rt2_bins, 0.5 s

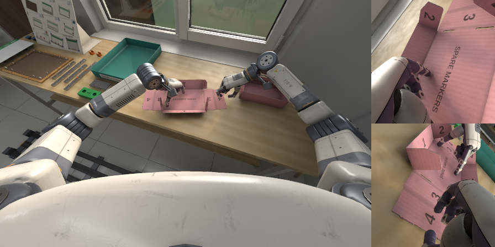R 557 -200 19, 0 13 -99, -1 99 13, 17, tips 17 25 106, 17 69 107, 6 44 74, -10 40 66, -21 39 60. L 559 50 11, 1 0 -100, -75 67 -1, 75, tips 15 16 121, 15 -105 124, 6 -43 75, -10 -40 66, -22 -39 59. Base. Head 0 60. Camera 113 0 516, 50 0 -87, 0 -100 0

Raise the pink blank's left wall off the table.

0 128 138 114 127 129 128 211 128 128 128 128 128 128 128 128 128 128 128 128 128 128 128 128 128 128 128 128 128 96 127 128 128 128 128 128 128 128 128 128 128 128 128 128 128 128 128 128 128 128
